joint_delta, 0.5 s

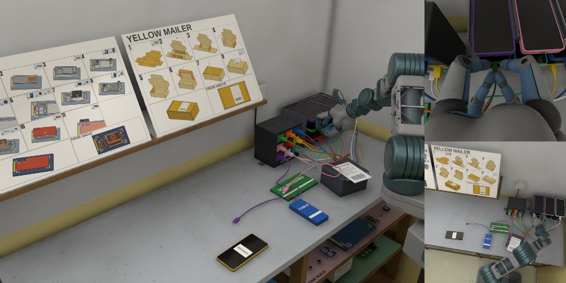R joints 81 60 40 97 -31 6 102, -227 -633 103, -6 -71 -70, -66 56 -50, 16, tips 0 -26 157, 26 0 157, 0 9 155, -9 0 155. Torso joints 578. Base. Camera 1098 218 854, -57 -67 -47, -76 66 -1

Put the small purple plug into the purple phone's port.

R497507499509494489492518t500501500i499500500m500518502r483500502 B500500500
